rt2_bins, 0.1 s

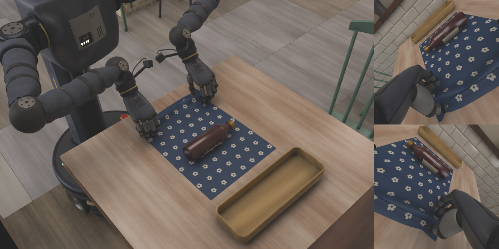R 454 -80 776, 2 0 -100, 99 -16 2, 30, tips 15 22 125, 21 66 125, 4 67 125, -13 64 122, -27 67 109. L 488 135 775, 1 0 -100, -99 16 -1, 40, tips 14 -13 125, 21 -68 126, 4 -68 125, -12 -68 122, -27 -73 109. Base. Camera 1168 -640 1730, -48 49 -73, 75 66 -5

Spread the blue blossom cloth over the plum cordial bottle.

0 128 128 129 128 128 128 201 128 129 128 128 127 128 128 127 128 128 127 128 128 127 128 128 128 128 128 128 128 178 128 128 128 128 129 128 128 129 128 128 129 128 128 129 128 128 128 128
